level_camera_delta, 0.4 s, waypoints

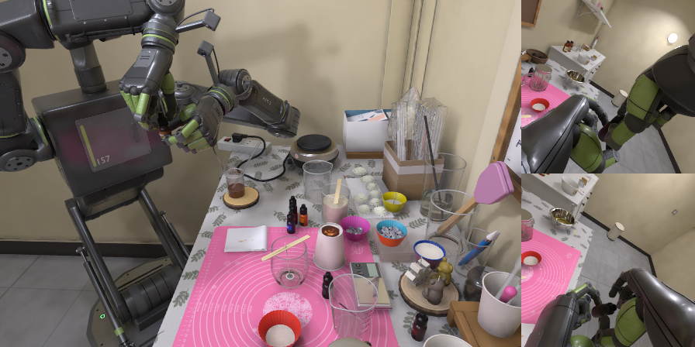R -199 230 603, 0 100 0, -37 1 -93, 19, tips 16 22 108, 17 69 107, 7 43 68, -10 41 60, -22 41 53. L -205 257 601, -87 34 -37, -39 0 92, 7, tips 18 -30 108, 20 -60 107, 6 -45 63, -10 -43 56, -22 -42 51. Camera 550, -3 49 87, 100 7 0

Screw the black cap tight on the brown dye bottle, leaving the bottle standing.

R502500498500463500499t501502499i500501500m500501505r500500503l500499504 L500500500500500500493t502484492i502517488m500500500r500500500l501500500
